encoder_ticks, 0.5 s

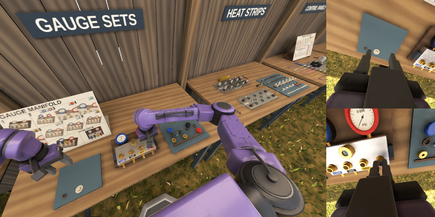R joints 75 36 96 113 -65 -113 111, 421 -76 80, 0 -1 -100, 3 -100 1, 13. L joints 128 72 50 121 68 98 -155, 427 305 143, 0 0 -100, 19 -98 0, 50. Torso joints 786. Base. Camera 124 -32 645, 64 -28 -72, -40 -92 0
2903,2459,3142,3336,1311,761,3315,13,3502,2868,2620,3422,2817,3167,289,50,786,0,0,2048

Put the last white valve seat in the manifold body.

2898,2460,3139,3335,1301,768,3310,9,3502,2868,2620,3422,2817,3167,289,50,785,0,0,2048
